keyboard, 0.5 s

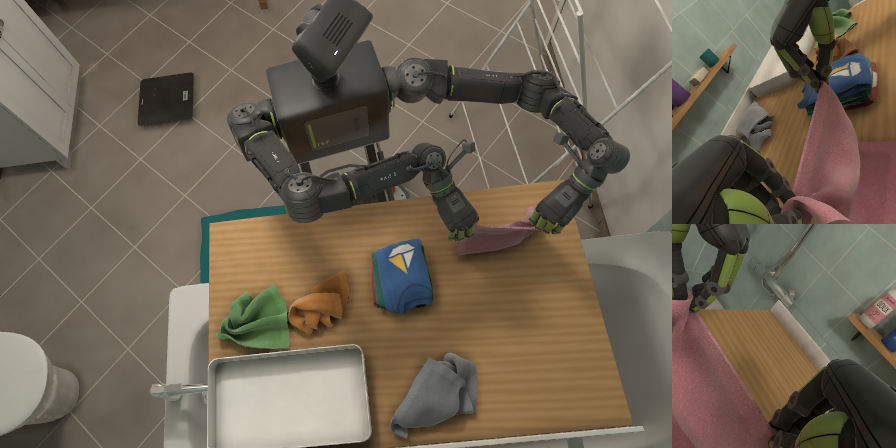R 182 1226 471, 11 98 -16, 54 -20 -82, 0, tips 15 46 124, 22 53 126, 5 44 122, -13 47 122, -28 49 109. L 363 1226 486, -11 99 -9, 76 14 64, 0, tips 18 -42 123, 20 -59 125, 2 -51 127, -13 -48 122, -27 -49 110. Base. Camera 2248, -10 92 38, 99 11 0

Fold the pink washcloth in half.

R> d3 f33 s28 i1 e1 j1 L> d2 f33 s27 i1 e1 l1
